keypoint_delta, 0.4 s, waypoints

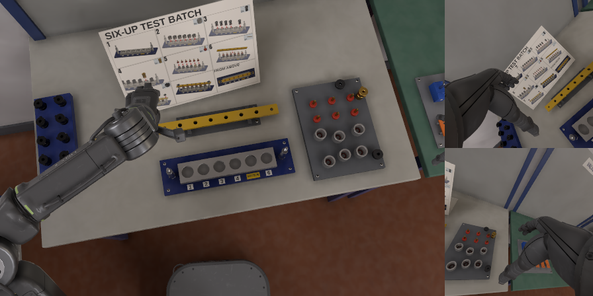R 463 816 232, -19 98 12, 25 -7 97, 81, tips 13 -11 103, 20 89 104, 5 90 105, -9 34 56, -18 32 51. L -148 811 287, 0 100 0, 6 0 -100, 81, tips 13 10 103, 18 -89 104, 3 -90 105, -11 -90 102, -24 -88 86. Base. Camera 1170, 0 97 25, 100 0 0

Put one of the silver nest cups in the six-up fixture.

R552632521467485492466498493t500500500r500500500l501500500 L500500500500500501500500501 B500500500
